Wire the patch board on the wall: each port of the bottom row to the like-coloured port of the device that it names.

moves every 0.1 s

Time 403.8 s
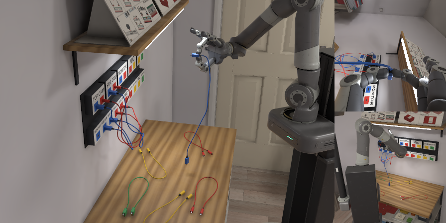C525 R535625650429494430503400505005t500484656i530595677m500513660r470600675e638565647

hold
hold
hold
hold
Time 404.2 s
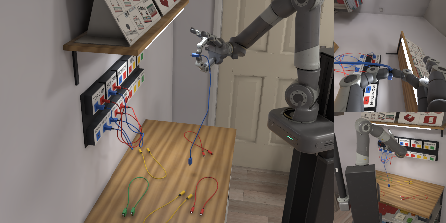C525 R535625650429494430503400505005t500484656i530595677m500513660r470600675e638565647

hold
hold
hold
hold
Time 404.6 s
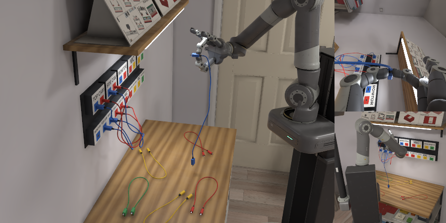C525 R535625650429494430503400505005t500484656i530595677m500513660r470600675e638565647

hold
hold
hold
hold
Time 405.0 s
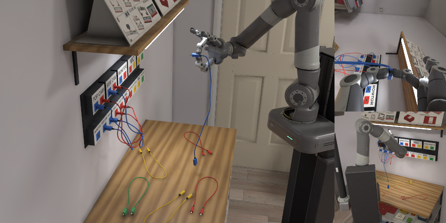C525 R535625650429494430503400505005t500484656i530595677m500513660r470600675e638565647

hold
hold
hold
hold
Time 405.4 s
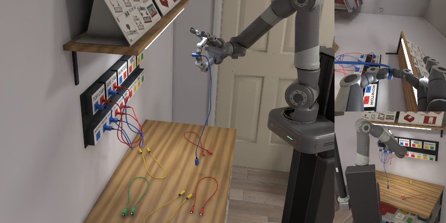C525 R535625650429494430503400505005t500484656i530595677m500513660r470600675e638565647

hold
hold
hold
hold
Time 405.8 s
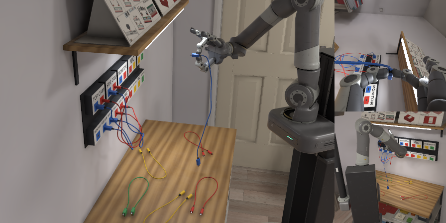C525 R535625650429494430503400505005t500484656i530595677m500513660r470600675e638565647

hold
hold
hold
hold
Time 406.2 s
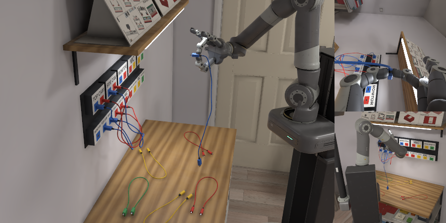C525 R535625650429494430503400505005t500484656i530595677m500513660r470600675e638565647

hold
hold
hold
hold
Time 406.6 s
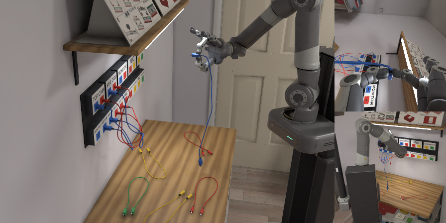C525 R535625650429494430503400505005t500484656i530595677m500513660r470600675e638565647

Rt500515494m500469474
hold
hold
hold
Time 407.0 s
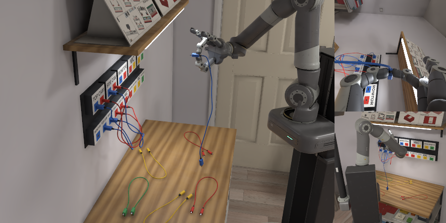C525 R535625650429494430503400505005t500485656i530595677m500513660r470600675e638565647

hold
hold
hold
hold
